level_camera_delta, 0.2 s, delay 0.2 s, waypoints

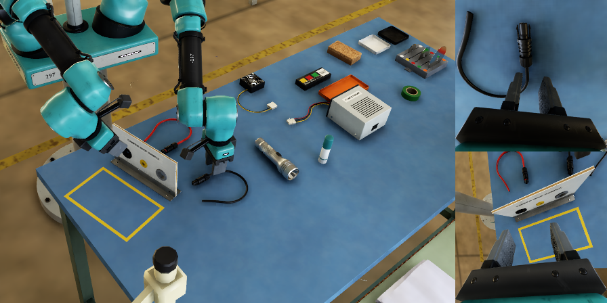R -206 899 919, 36 81 45, 68 10 -73, 60. L 58 1049 1000, 0 100 0, -44 0 90, 30. Camera 1081, 6 70 71, 100 -9 0

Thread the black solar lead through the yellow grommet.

R499500500500500500500 L504508496501488499494
